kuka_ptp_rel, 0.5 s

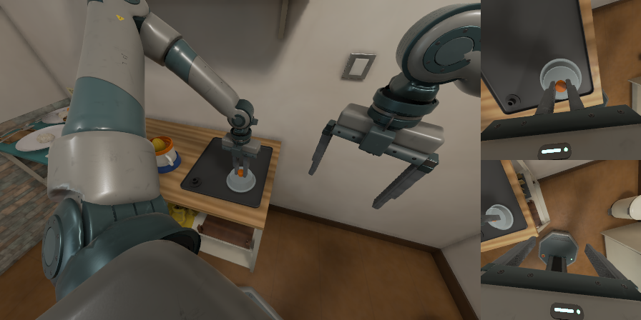R joints 106 13 -78 112 -69 98 -78, 441 30 291, 0 0 -100, 0 -100 0, 128. L joints -41 132 19 131 98 -48 77, 449 344 92, 0 0 -100, 29 -96 0, 26. Torso joints 633. Base. Camera 118 56 583, 54 48 -69, 66 -75 0

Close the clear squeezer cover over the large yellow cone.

R: PTP_REL {A1 -0.04, A2 0.08, A3 0.01, A4 -0.15, A5 0.00, A6 0.05, A7 -0.22}
L: PTP_REL {A1 25.63, A2 -13.20, A3 -11.86, A4 -2.59, A5 7.66, A6 -18.02, A7 -17.65}
L: GRIP(0.0)
